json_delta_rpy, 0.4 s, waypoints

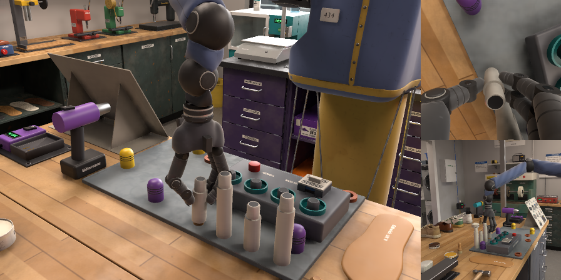R 860 -21 966, 1 -1 -100, -91 42 -1, 21, tips 0 -21 175, 15 22 177, -15 22 177. Base. Camera 1459 473 1428, -73 -56 -39, -61 79 0

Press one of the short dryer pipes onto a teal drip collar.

{"arm": {"position": {"x": -50.9, "y": -4.0, "z": 65.0}, "rotation": {"roll": 0.5, "pitch": 0.5, "yaw": 0.0}, "grip": 0.04, "thumb": {"thumb_x": 0.0, "thumb_y": 26.8, "thumb_z": -12.9}, "index": {"index_x": 0.0, "index_y": -21.8, "index_z": -8.0}, "middle": {"middle_x": 0.0, "middle_y": -22.8, "middle_z": -8.9}}, "base": {"forward": 0.0, "left": -0.1, "turn_left": 0.0}}
